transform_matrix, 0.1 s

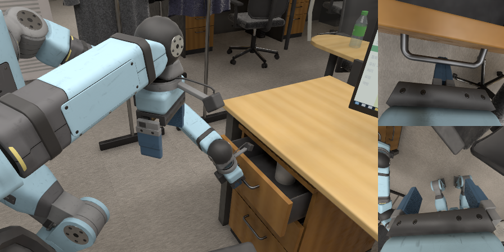R 588 48 977, 0 0 -100, 0 -100 0, 94. L 684 401 568, 30 30 -91, 71 -71 0, 0. Camera 789 -377 1297, -28 79 -54, 94 34 0
right matrix: 1.000 -0.002 0.000 0.588 -0.002 -1.000 0.000 0.048 0.000 0.000 -1.000 0.977; gripper: 0.094
left matrix: 0.642 0.706 0.298 0.684 0.641 -0.708 0.297 0.401 0.421 0.000 -0.907 0.568; gripper: 0.000

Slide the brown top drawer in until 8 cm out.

left matrix: 0.642 0.705 0.300 0.687 0.639 -0.709 0.298 0.404 0.423 0.001 -0.906 0.569
